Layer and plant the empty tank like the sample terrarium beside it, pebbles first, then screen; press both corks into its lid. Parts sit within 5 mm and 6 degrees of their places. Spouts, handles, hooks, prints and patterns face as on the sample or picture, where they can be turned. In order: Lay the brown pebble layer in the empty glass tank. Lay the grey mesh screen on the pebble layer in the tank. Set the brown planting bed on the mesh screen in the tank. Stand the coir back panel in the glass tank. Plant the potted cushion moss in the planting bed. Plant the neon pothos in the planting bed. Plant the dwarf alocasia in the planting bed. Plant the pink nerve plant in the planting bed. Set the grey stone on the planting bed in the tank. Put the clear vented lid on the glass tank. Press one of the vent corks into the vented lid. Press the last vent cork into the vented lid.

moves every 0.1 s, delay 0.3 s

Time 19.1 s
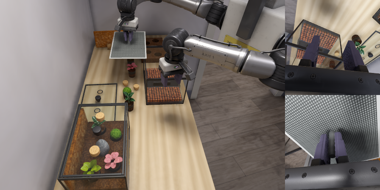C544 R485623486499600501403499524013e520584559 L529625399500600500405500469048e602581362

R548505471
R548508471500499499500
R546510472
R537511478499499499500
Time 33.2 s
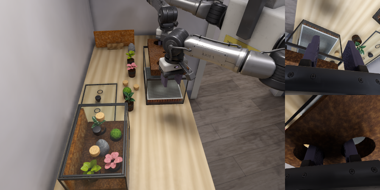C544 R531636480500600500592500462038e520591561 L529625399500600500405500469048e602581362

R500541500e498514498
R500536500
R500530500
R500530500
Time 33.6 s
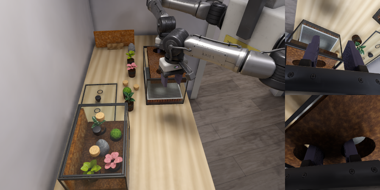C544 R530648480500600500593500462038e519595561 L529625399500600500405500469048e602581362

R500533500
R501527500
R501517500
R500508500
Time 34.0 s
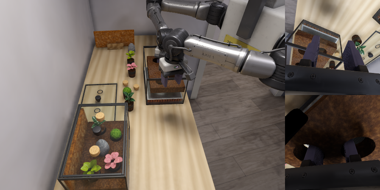C544 R530663480500600500593500462038e518602560 L529625399500600500405500469048e602581362

R500504500500500500519
hold
R500501500
hold
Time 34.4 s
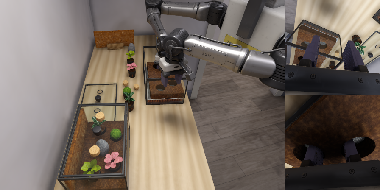C544 R531672480500600500593500463038e518606558 L529625399500600500405500469048e602581362

hold
hold
hold
hold
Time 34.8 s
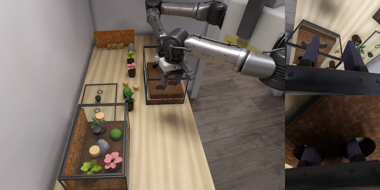C544 R531673480500600500593500463056e518606558 L529625399500600500405500469048e602581362

R500484500
R500467500
R500454500e502476505
R500448500500500500473
R499445501500502500500
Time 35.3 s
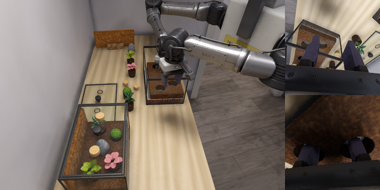C544 R531670480499600500593500463057e518605559 L530625399500600500405500469048e602581362

R498446502501505500500
R496452505501511500500
R494461507500516499500
R492470509500519499500e508486510
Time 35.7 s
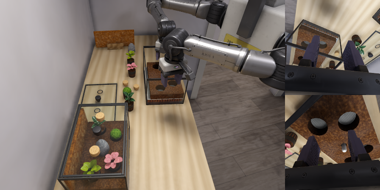C544 R531648480499600499592501461057e519595561 L529625399500600500405500469048e602580362

R492478509500519500500
R492483509500519500500
R492486509500519500500
R491488510501519500500
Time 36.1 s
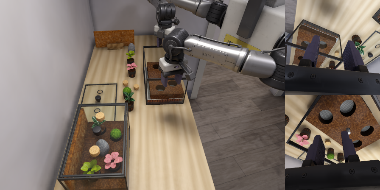C544 R528630483500600500582500442031e522588565 L529625399500600500405500469048e602581362

R490489510501519500500
R490490511500519500500
R490492512500519500500
R489493513500519500500
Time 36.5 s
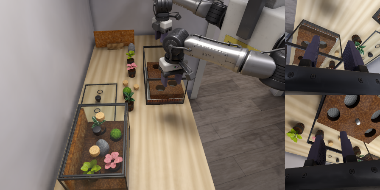C544 R525623487500600500562500421030e524586569 L529625399500600500405500469048e602581362

R488494513500519500500
R488495513500519500500
R487495514500519500500e507499510
R487496515500519500500
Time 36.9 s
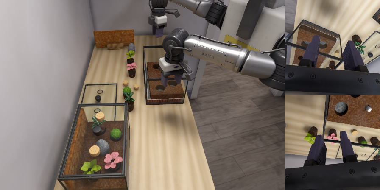C544 R519619493500600500532500405030e527587574 L529625399500600500405500469048e602581362

R487497515500519500500
R487499516501519500500
R486499516501519501500
R485500516500519501500
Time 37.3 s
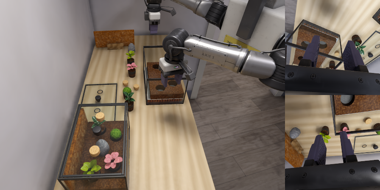C544 R514617500500600500503500400030e530588579 L529625399500600500405500469048e602581362

R485501516500519500500
R485502517500519500500
R485502517500519500500
R485503518500519500500
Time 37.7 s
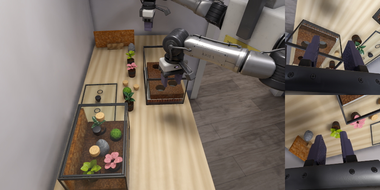C544 R508617506500600500478500403030e532589582 L529625399500600500405500469048e602581362

R484504518500519500500
R484504518500519500500
R485504517500517500500
R491503510500511500500
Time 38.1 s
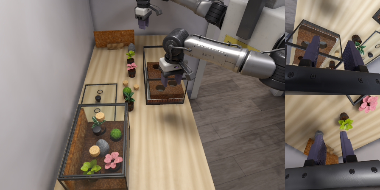C544 R501618514500600500450500413030e535592585 L529625399500600500405500469048e602581362

hold
R500500500
hold
R499500501500501501500
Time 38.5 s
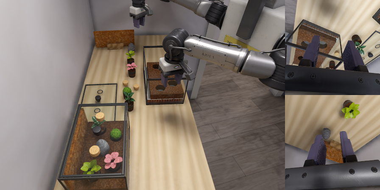C544 R495620520501600500431500428030e537594588 L529625399500600500405500469048e602581362

R493502508500508501500
R487504515500515500500
R484506518500518500500e504500504
R483507519500519500500
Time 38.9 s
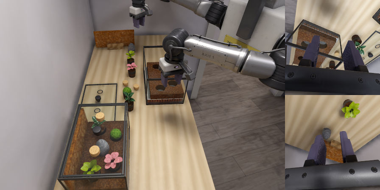C544 R495620521500600500429500430030e537594588 L529625399500600500405500469048e602581362

R484507519500519500500
R484507518501519500500
R484507518500519500500
R484508518500519500500
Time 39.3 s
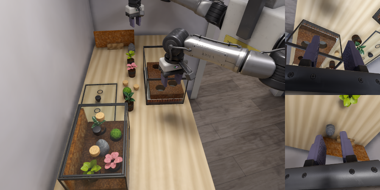C544 R489622528500600500414500449030e539594590 L529625399500600500405500469048e602581362

R484508518500519500500
R484508517500519500500
R485508517500519501500
R485509517501519501500
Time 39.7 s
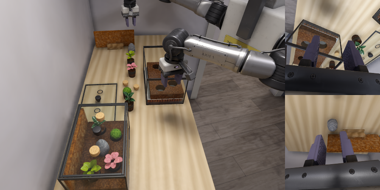C544 R482625536500600500403500476030e539596591 L529625399500600500405500469048e602581362

R485509518501519500500
R485509517500519500500
R485509516500519500500
R486508516500519500500
